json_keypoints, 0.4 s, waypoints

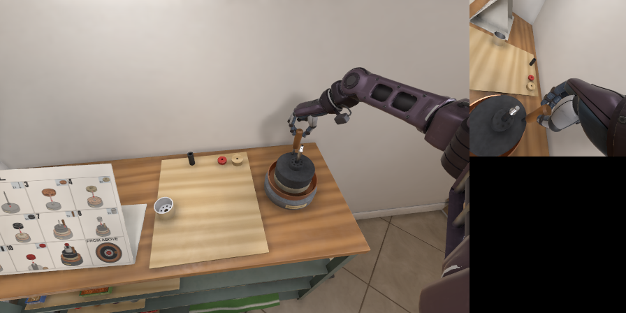R 592 -266 226, 0 0 -100, 60 80 0, 15, tips 13 25 104, 20 53 105, 4 53 105, -8 36 47, -18 35 43. Base. Camera 129 -13 669, 66 -8 -75, -13 -99 0
{"arm": {"points": [591.7, -265.5, 345.7, 581.4, -279.6, 225.6, 602.4, -251.4, 225.7], "thumb": [12.9, 25.3, 104.2], "index": [20.3, 53.0, 105.2], "middle": [4.5, 53.2, 104.9], "ring": [-8.4, 35.6, 46.8], "little": [-18.1, 35.0, 42.9]}, "base": [0.0, 0.0, 0.000]}

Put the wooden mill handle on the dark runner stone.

{"arm": {"points": [589.4, -264.3, 333.4, 583.9, -271.9, 213.3, 596.1, -255.8, 213.4], "thumb": [13.8, 37.7, 100.3], "index": [19.5, 46.1, 103.1], "middle": [4.5, 47.3, 102.8], "ring": [-8.4, 36.2, 46.6], "little": [-17.7, 35.0, 43.5]}, "base": [-0.3, -0.1, 0.000]}
